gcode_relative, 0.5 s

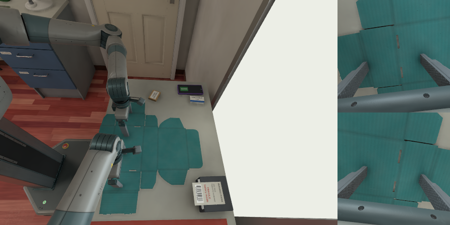R 520 -115 15, 0 0 -100, 1 -100 0, 128. L 518 113 15, 0 0 -100, 1 -100 0, 127. Base. Camera 667 -285 713, 7 55 -83, 100 -2 8

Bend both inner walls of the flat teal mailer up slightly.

T1 G91 G1 X2.7 Y20.8 Z-0.1 A0.0 B0.0 C0.0 S127.3
T2 G91 G1 X3.3 Y20.1 Z-0.1 A0.0 B0.0 C0.0 S128.0
M100 (base) 0.0 0.2 0.0
